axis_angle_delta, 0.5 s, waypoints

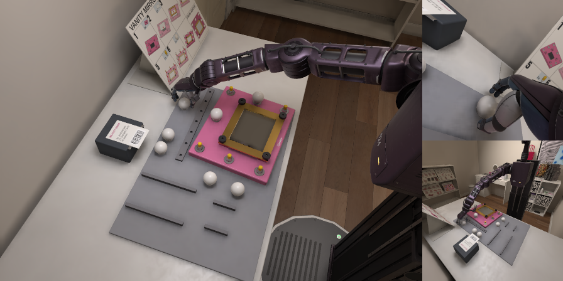R 685 -222 40, -1 0 -100, 98 -22 -1, 54, tips 13 6 104, 20 73 105, 5 73 105, -8 34 55, -17 33 50. Base. Camera 374 517 943, 15 -55 -82, -95 -32 4

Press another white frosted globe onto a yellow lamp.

position: 0.0 0.0 -0.1; rotation: -0.42 -0.91 -0.04 0.2; gripper: 4.4; thumb: 0.0 0.6 0.0; index: 0.0 -0.5 0.0; middle: 0.0 -0.5 0.0; ring: 0.0 -0.1 -0.1; little: 0.0 0.0 0.0
base: 0.0 0.0 0.0
